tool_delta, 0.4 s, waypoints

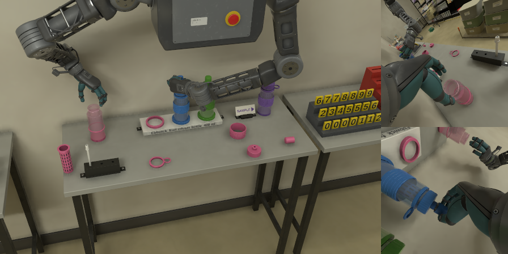R -32 976 1574, 6 16 98, -99 10 4, 23, tips 16 27 124, 23 66 125, 7 66 125, -10 43 56. L -402 1010 1455, 0 100 0, -97 0 26, 74, tips 15 -2 125, 24 -91 125, 6 -91 126, -10 -40 66. Base. Camera 1213, 1 62 79, 100 -1 0

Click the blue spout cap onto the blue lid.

R503498497500500500485t503530489i498484495m499486494r500500500 L500500500t500500500i500500500m500500500r500500500 B500500500
